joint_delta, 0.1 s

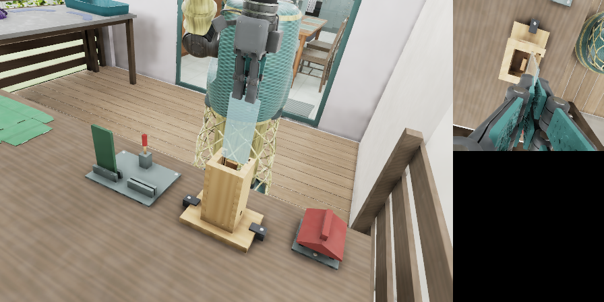R joints 153 -2 29 88 -12 -68 136, 728 50 1183, 0 0 -100, -97 24 0, 2. Torso joints 562. Camera 1294 88 1413, -82 -9 -56, -19 97 12

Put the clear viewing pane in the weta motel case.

R499499499503500504500498
